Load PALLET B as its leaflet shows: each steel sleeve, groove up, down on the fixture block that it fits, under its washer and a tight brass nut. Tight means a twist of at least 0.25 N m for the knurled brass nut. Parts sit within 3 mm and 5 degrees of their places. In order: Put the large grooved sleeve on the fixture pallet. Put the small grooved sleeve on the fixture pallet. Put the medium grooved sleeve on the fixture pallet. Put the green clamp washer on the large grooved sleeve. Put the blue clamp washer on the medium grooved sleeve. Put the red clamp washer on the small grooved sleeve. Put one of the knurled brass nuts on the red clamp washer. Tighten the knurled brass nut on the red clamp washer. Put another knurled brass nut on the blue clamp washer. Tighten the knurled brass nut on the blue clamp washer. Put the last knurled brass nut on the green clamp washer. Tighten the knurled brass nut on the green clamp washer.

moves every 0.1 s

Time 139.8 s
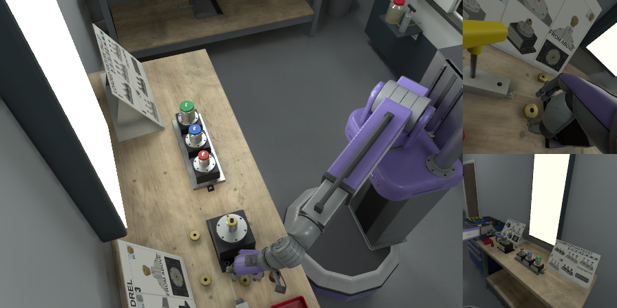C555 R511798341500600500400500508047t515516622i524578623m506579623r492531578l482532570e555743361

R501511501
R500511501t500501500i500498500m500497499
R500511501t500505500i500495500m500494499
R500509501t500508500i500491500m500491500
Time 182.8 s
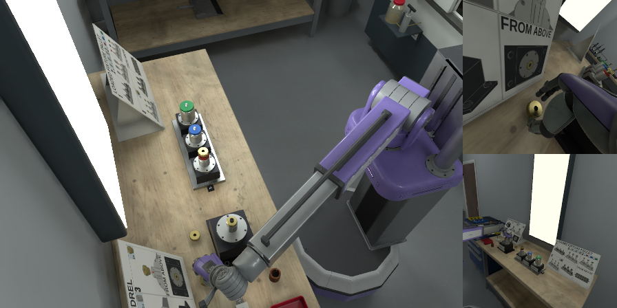C555 R481803341500600500436500577045t515517622i524577623m506577622r492532578l482533570e519748340

R500506501t500510500i500490500m500489500
Rt500508500i500491500m500496500
Rt500496500i500496500
Rt501506499m500496499
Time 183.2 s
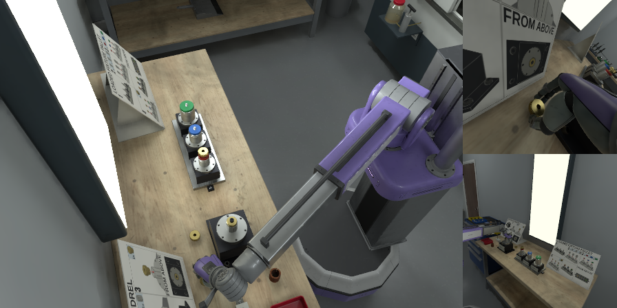C555 R480804341500600500436500577032t514522622i524569623m506570623r492532578l482533570e519750340

Rt503524492i498490498m500487496r500499496l501499497
R501494502500499500500t503528491i498487497m500486495l502499496
R501485502500498500500t503528489i498485496m500485494r500499496
R500474510500496500500t503529489i498484496m499484494r500499496l502500496
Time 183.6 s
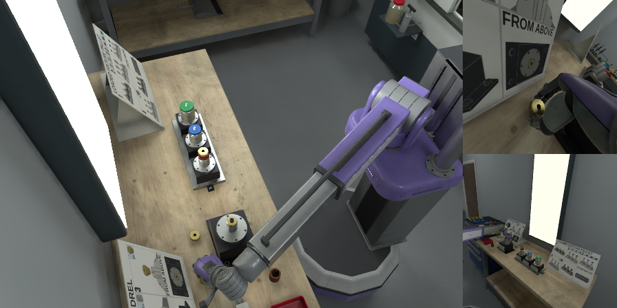C555 R480802341500600500435500576028t515524621i524568623m507568623r492531575l483532567e519748340

R499465523500494500500r500499496l501499496
R497462538500491500500t503533486i498483495m499482492r500499496
R496465548500488500500t504535484i498481494m500481491r500499496l501499496
R495471555500486500500t505540481i497477493m499477490r500499496l501500496
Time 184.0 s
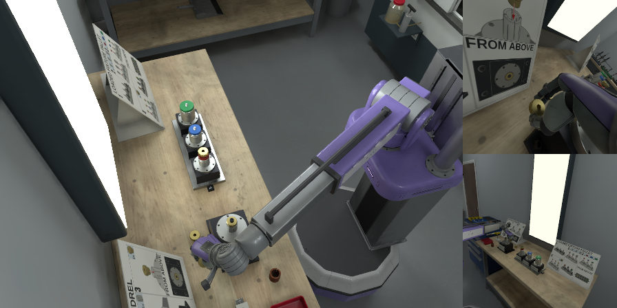C555 R479789353500600500427500568028t515524622i524567623m506568622r492530571l483531562e521736354

R495475559500485500500t505538482i497479494m499477491r500499496
R495477560500485501500t504537483i497480494m499478491r500499496l500500497
R495478560500484501500t504535485i498482495m501481492r500500496
R495478560500484500500t503531488i497484496m499482493r500500496l500500498
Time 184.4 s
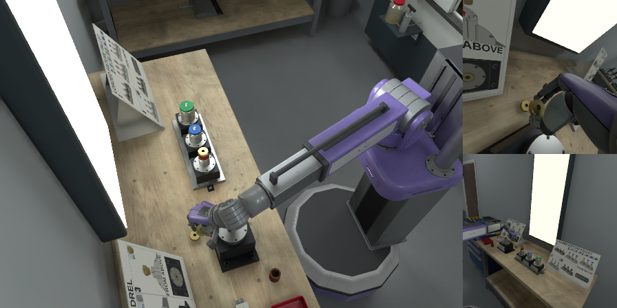C555 R477781376500600500414500551027t514524622i525566623m506568623r492528566l483531558e523729379

R495478561500484500500t503528490i497486497m499484494
R495479561500484501500t503525492i498488497m499486495r500500497
R495479561500484501500t502522493i499489497m499487495
R495478560500484500500t502520494i499490498m500488496
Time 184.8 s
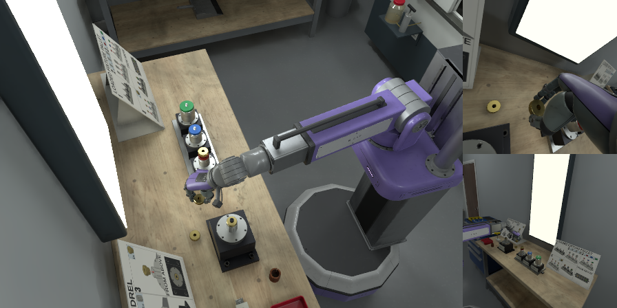C555 R474773399500600500405500531028t514523622i524566623m506568623r492529564l483531556e525722405

R495479560500484500500t502519494i498492498m500489496
R495479561501485501500t502523493i498490498m500487495
R495480560501485501500t503525492i498488497m500486495
R495479560501484500500t503528490i498486497m499484494
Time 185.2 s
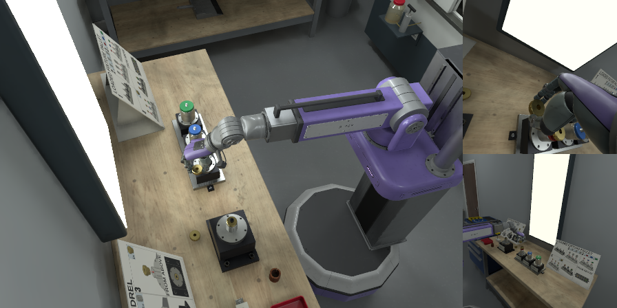C555 R472765422500600500401500510028t515523622i524567623m506568623r492529564l483531556e524716429

R495479560500484500500t503529490
R494479561500484500500
R495481560500484500500t503528490
R495485560501485500500t503526491i498487497m500485494
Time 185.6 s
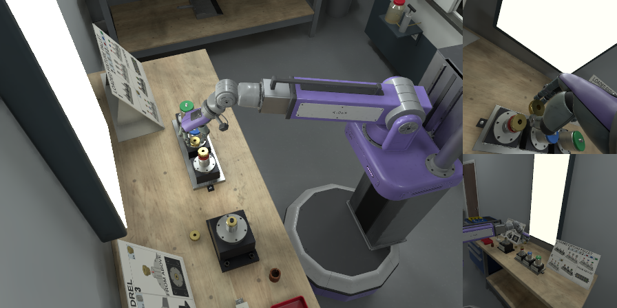C555 R469757445500600500401500488028t515524622i524566623m505567623r492529564l483531556e521710452

R495492560501485500500t502525492i499488497m500486495
R495505554500487500500t502524492i499489497
R496519543500489500500t502523492m500487495
R498527527500492500500t502523493
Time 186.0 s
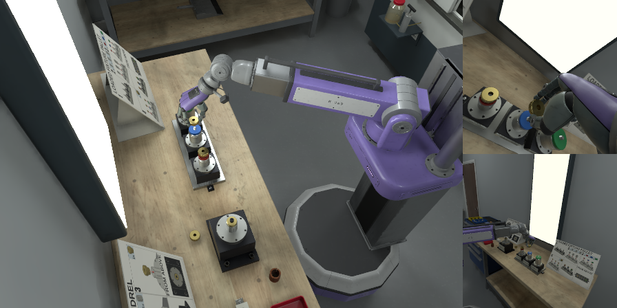C555 R467759466500600500404500471028t514523622i524566623m506567623r492529564l483531556e517711473

R499525512501495500500t502524492
R501518503501497500500t503526491i498488497m499485494
R501508500
hold
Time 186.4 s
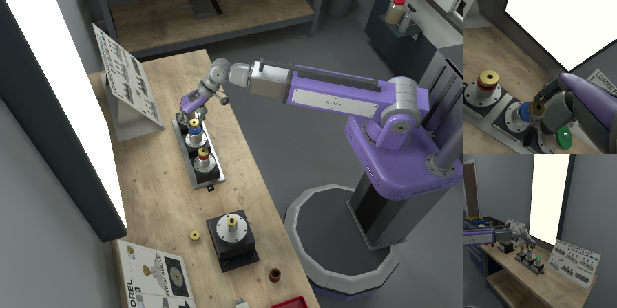C555 R466767469500600500406500465028t514524622i524566623m506567623r492529564l483531556e516717477

Rt503527491
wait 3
R501499500
R501500499
hold
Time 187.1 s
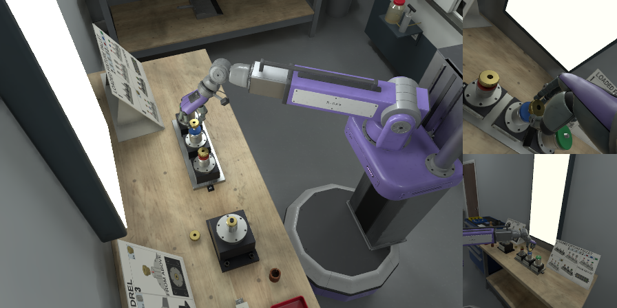C555 R466767469500600500406500466028t514524622i524566623m505567623r492529564l483531556e516717477

hold
hold
R501503500
R500507500499504500500
R500506500499522500500
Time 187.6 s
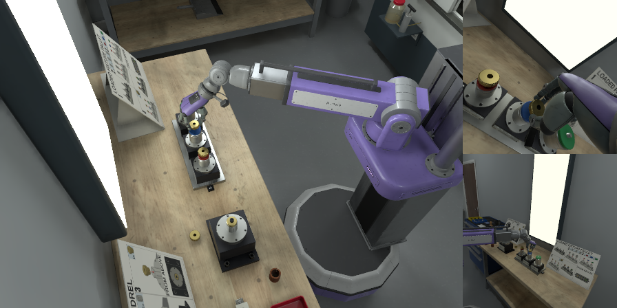C555 R466769469500600500405500469028t514524622i524566623m505567623r492529564l483531556e516718476

R500502501500543500500
R501500501501557500500
R501500501501562500500
R501499501501563500500
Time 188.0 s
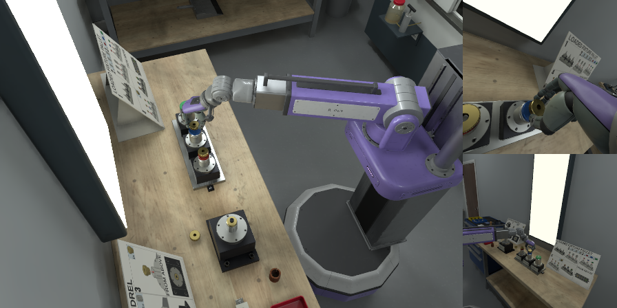C555 R466769469501600499409501542028t514524622i524567623m505568623r492529564l483531556e518719462

R501499502501563501500i498487497m500484494
R501500502501562500500
R501500502501563500500t502520494i498490498m500488496
R501500502501564499500t500507499i499497500m500496499r500500499
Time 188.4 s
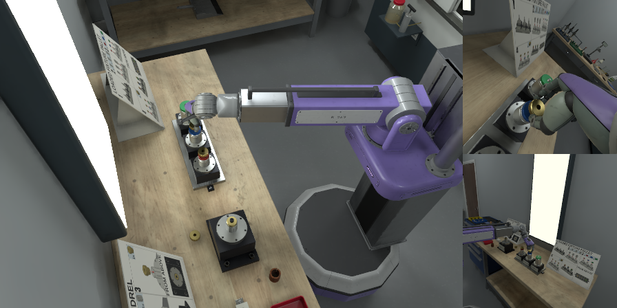C555 R466769469499600499470501595028t515523622i524567623m506567623r492529564l483531556e506719447

R502500502501563499500t499500500i500501500m499500500r500499500
R502500501500563499500t500500499m499501500r499500500
R502500501500554499500t500502500i500499500m500499500r500501500
R501499501500517499500t501502500i500499500m500499500r500501500
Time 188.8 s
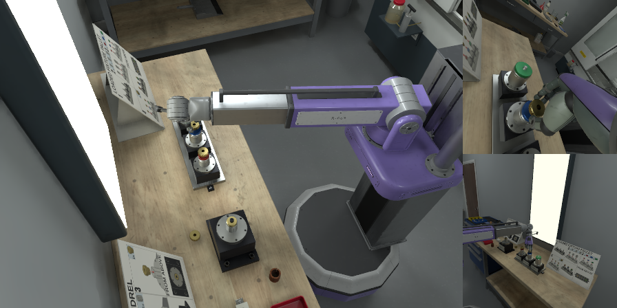C555 R467769470499600500543500590032t513521622i524568623m505569624r492529564l483531556e485719444

R501499501500476499500t501500500i500501500m500502500
R502498500500449499500t502496499i500506499m500506499l500500501
R501498500500440499500i500509499m500509499r499500506l500500502
R501499500500438500500i500506500m501505500r499501506l500500508
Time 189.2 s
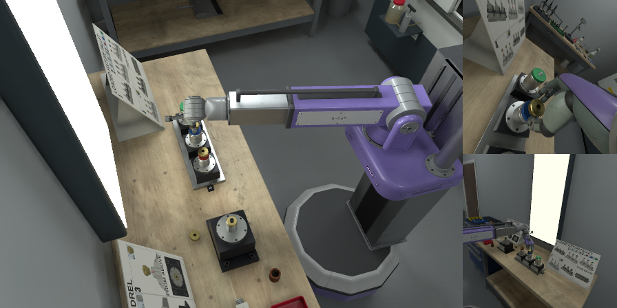C555 R466769469501600499481501598042t515518622i524575623m505576623r492529567l483531558e498719444

R501499500500437501500t500501500l500500508
R501499500500437501500m501499500r500502508l499501510
R500499500500438501500
R500499500500437501500
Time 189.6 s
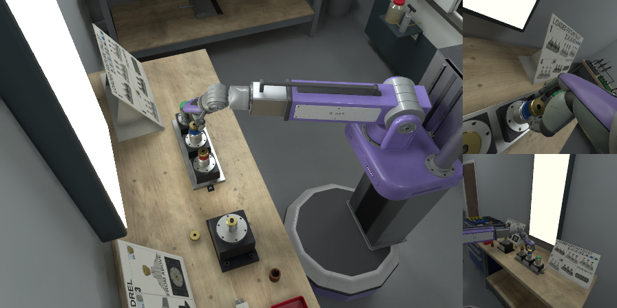C555 R466769469502600500420502560041t515519622i524576623m506576623r492531576l482531567e515719455

R501499500499437502500r499501502l500501502
R501498501499438502500l500501502
R501499501499438501500
R500499501499437501500
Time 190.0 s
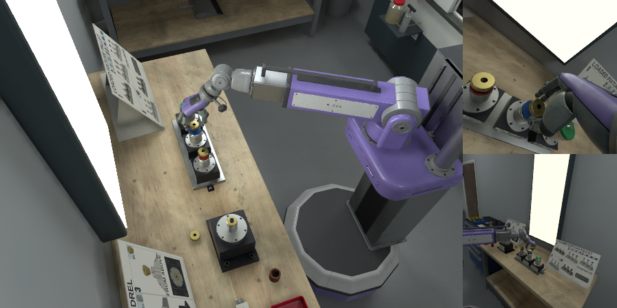C555 R467769469501600502404502471041t515520622i524576623m507575623r491532578l482532570e518719473

R500499500498437500500t500501500i499496500m500498500
R501499500498440500500t500505500i499493500m500495500
R501499500498445500500
R501499501498464500500i500496500m500495500
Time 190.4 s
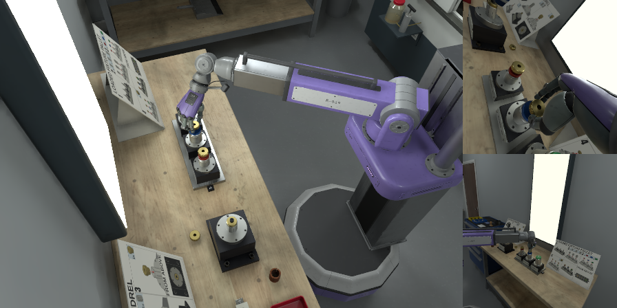C555 R467769469499600501451501413033t515522622i523569623m507571623r491532578l481532570e504719487

Rt500503499i500497499m500499499
Rt500514496i499492498m499494498r500499497l501500498
Rt502524492i499486497m499489496r501499496l502499496
Rt501522493i499488498m499490497
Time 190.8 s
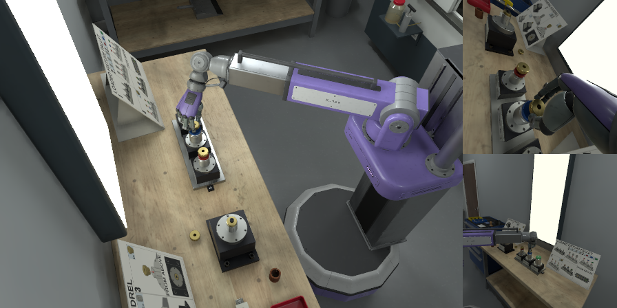C555 R467769469500600500457500410029t516524621i524568623m506568622r492531575l482531567e500719489

R500498500500512500500t501524492i499486497m500490496r500499496l502500496
R500499500500533500500t501521493i498488497m500492497r500499496l502500496
R500499500500552500500t501519494i498490497m500493497r500499496
R500499501500560500500i498491498m500494498r500499496l501499496
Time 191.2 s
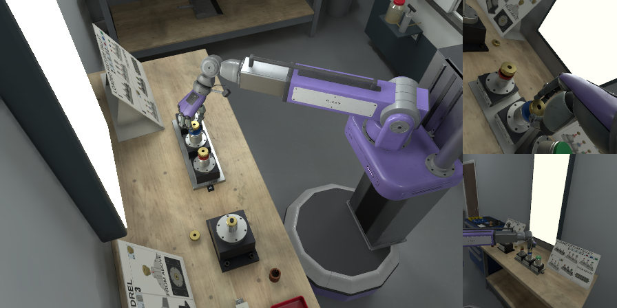C555 R467769469501600500421501439029t515524621i524567623m506569622r492530572l484531562e508719484

R500499501501562501500i498490498m500493498r500499496l500499496
R500499501501562501500t502521493i498488497m500491497r500499496
R500499501501562501500t502522493r500499496l500500498
R500499502501562500500t502520493r500499496l500501498
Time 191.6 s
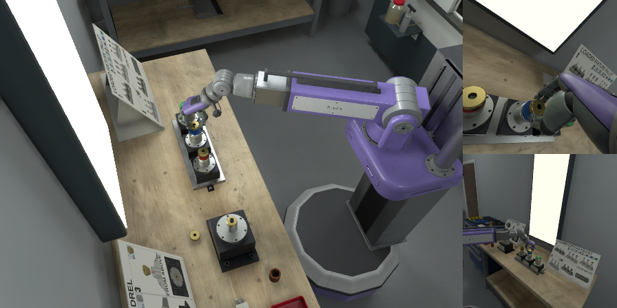C555 R466769469501600499402501518029t515525621i524568623m507569622r492529568l483530558e519719468

R500499502501562500500r500500496
R501499502501562500500
R501499502501563500500
R502499503501564499500t503522493r500500497
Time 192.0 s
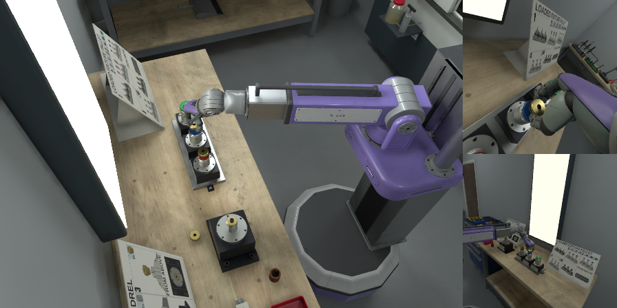C555 R466769469500600498447501585029t515524621i524568623m507569622r492529565l483531557e512719451

R502498502501563499500
R502498502501563499500
R502499502501562499500t501512497i499494499m500495499r500500499
R503499502500562499500t499500500i499500500m500501500r500500501
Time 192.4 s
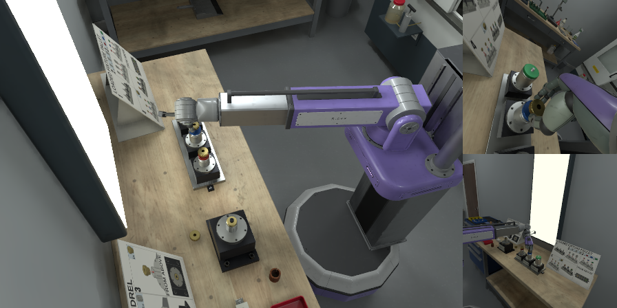C555 R467769469499600500527500596029t516524622i524568623m507569622r492529564l483531557e491719443

R502498501500536499500i500501500
R501499501500493498500t499500500m500501500
R501499501500457499500i500501500m500501500
R501499500500441499500t501500499i500501500m500502500
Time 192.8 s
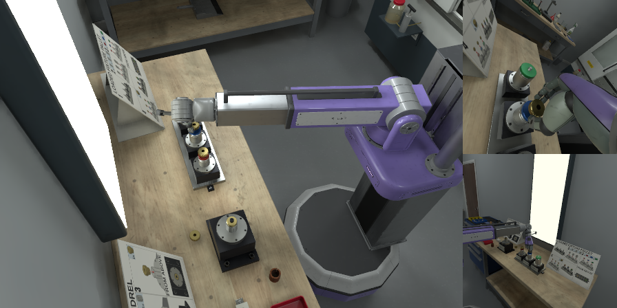C555 R467769470500600500515500599033t515521622i523569623m507570622r492528565l483531557e489719443

R500499500500437500500t500498499i500503500m500503500
R500499500500436500500
R500499500500436501500
R501499500500436501500i500502500m500501500r500500503l500500503
